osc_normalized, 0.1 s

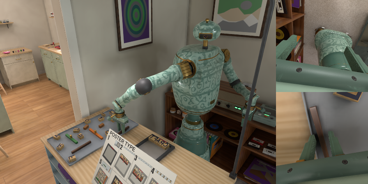R -193 -586 886, 1 0 -100, -98 -17 -1, 30. L 331 208 839, 0 0 -100, 0 -100 0, 110. Base. Camera 771 -1206 1711, -70 57 -42, 65 76 -4

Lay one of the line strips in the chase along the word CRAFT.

[-0.001, -0.002, -0.005, 0.000, 0.000, 0.000, 1.00, 0.000, 0.000, 0.000, 0.000, 0.000, 0.000, -1.00, 0.000, 0.000, 0.000]
